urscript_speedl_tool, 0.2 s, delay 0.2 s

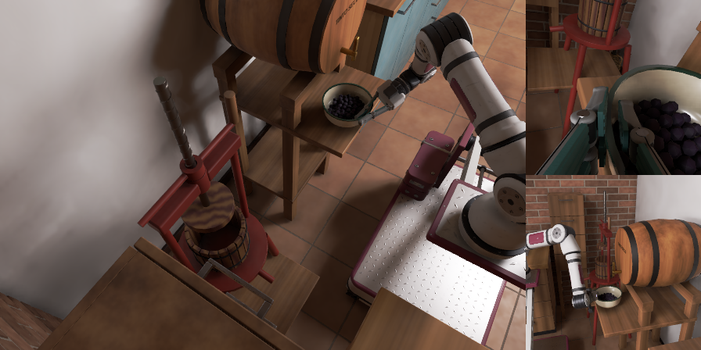R 277 976 845, -80 40 -45, -57 -24 79, 9. Camera 1785, -5 84 54, 100 6 0

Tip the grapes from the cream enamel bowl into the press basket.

speedl(in_tool([0.055, -0.018, -0.026, 0.00, 0.00, 0.00]), a=5)
rq_move(252)
